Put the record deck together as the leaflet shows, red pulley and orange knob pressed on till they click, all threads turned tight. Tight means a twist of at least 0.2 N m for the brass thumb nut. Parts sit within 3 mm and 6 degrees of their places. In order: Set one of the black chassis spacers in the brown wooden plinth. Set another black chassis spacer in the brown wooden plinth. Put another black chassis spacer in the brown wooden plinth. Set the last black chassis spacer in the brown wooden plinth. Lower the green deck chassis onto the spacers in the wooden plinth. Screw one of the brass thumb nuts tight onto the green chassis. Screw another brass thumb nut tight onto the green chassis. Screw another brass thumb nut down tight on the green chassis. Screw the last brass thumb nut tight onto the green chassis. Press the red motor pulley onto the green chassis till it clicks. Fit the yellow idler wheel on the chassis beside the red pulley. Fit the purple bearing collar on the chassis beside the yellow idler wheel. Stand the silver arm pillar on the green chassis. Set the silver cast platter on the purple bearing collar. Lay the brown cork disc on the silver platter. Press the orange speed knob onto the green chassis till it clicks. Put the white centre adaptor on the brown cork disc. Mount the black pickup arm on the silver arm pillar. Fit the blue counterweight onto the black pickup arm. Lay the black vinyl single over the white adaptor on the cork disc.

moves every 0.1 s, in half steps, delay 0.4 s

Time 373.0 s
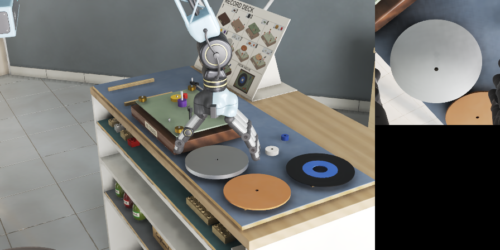C525 R515683600500600500599500486152t500396669i530602671m500602671r470603671e460510600

R500502500
R499506502
R497512500
R497522500
R497528500
R499530502
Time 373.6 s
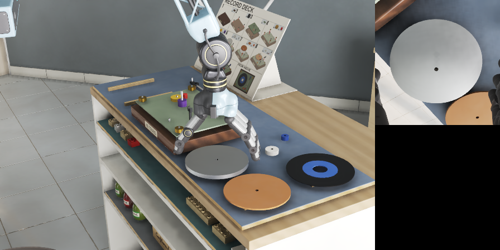C525 R515683600501600500599499486152t500396669i530602671m500602671r470603671e460510600

R500524500
R500516500
R500508500
hold
hold
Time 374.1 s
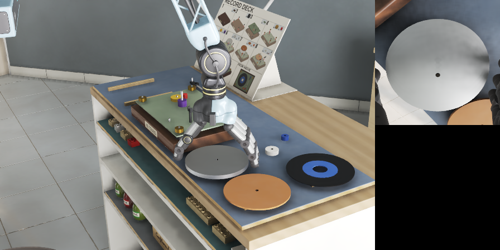C525 R515689600500600500599500486152t500396669i530602671m500602671r470603671e462515600

Ri500499501m500497502r500498501
Rt500503502i500495503m500493504r500495503
Rt500507505i500492506m500490506r500492506
Rt500510506i500490506m500489505r500490506
Rt500511506i500489505m500495502r500489505
Rt500511503i500493502m500501499r500493502
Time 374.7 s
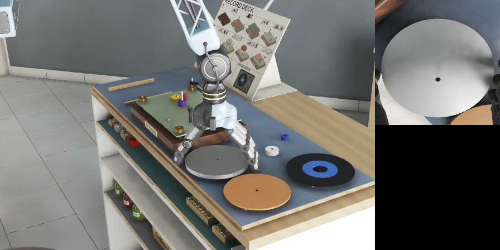C525 R515691600501600500599499486152t500396669i530602671m500602671r470602671e463517600

R500500500t500498499i500496501
Rt500501501i500496502m500497502r500496502
Rt500513506i500490504m500489505r500490504
Rt500527510i500485505m500485506r500485505
Rt500531510i500484505m500486505r500485505
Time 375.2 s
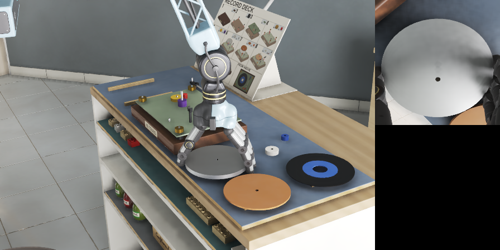C525 R515691600501600500599499486152t500405674i530590677m500596675r470590677e463517600

Rt500532510i500482504m500484506r500483504
hold
hold
hold
hold
R500500500
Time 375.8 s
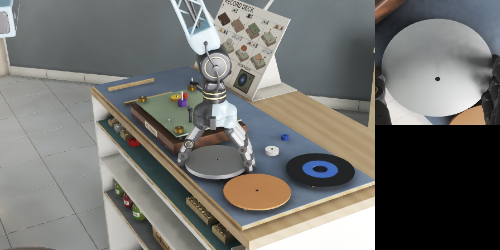C525 R515691600500600500599500486152t500405674i530588678m500593676r470587679e463516600

R500498500
R500494500
R500490500
R500484500
R500482500
R500484500
R500486500
R500486500
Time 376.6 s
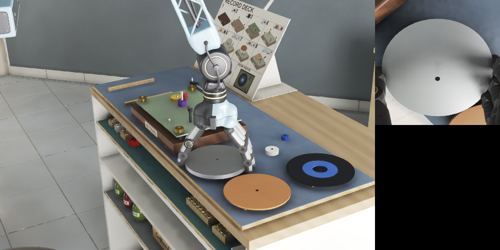C525 R515690600500600500599500486152t500405675i530587678m500593676r470587678e463516600

hold
Rt500530508i500483503m500484505r500483503
Rr500488501
R496514502t500517504i500490501m500491502r500490501
R493510503t500504501i500502499m500501499r500502499
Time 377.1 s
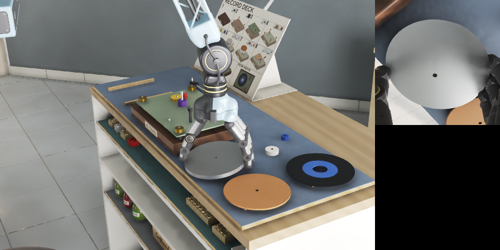C525 R515685600500600500599500486146t500416679i530580680m500586680r470580680e462513600

R494506501t500483493i500519494m500516493r500519494
R496502502t500469485i500529489m500523489r500529489
R497498500t500467483i500526489m500521489r500526489
R497496500t500478487r500514493
R500492500t500492495
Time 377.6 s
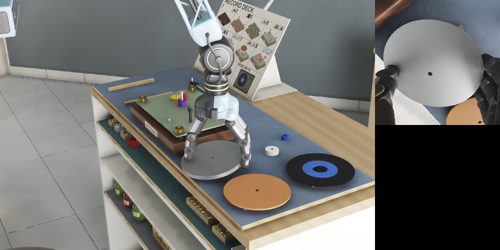C525 R515685600498600500599502486135t500423682i530576680m500582681r470577680e461513599

R500492500t500499499
R500492500
R500492500
R499494502
hold
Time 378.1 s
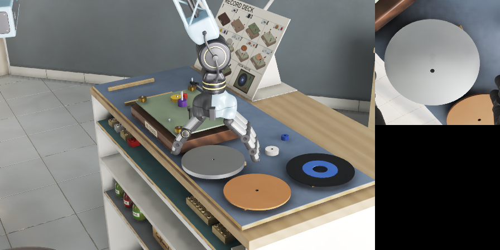C525 R515684600501600500599499486152t500391666i530605669m500605669r470605669e461511600

R500498500
hold
hold
R499486502500498500500t500501501i500499501m500499501r500499501
R497474500500492500500t500503502
R497476500501476498500t500510506i500494503m500494503r500494503
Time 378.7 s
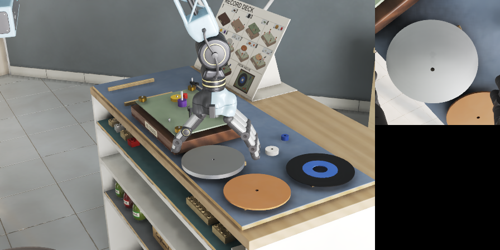C525 R515683600501600500599499486152t500392666i530605668m500605669r470605669e460510600

R496488499501458498500t500502501i500499501m500499501r500498501
R493498500500440497500t500499500r500501500
R490500500500432497500t500497498r500502499
R490506503502442497500
R494514501501460498500
